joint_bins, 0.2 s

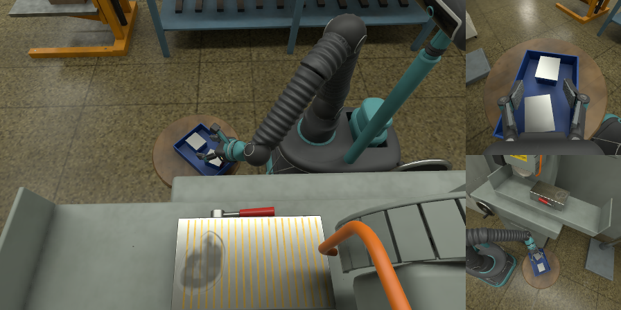R joints -46 12 115 114 -61 116, 540 227 673, 70 -43 -57, -53 -85 0, 72. Torso joints 142. Camera 440 701 1485, 1 -48 -88, -100 1 -2

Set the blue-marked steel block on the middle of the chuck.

134 134 122 132 122 132 191 128
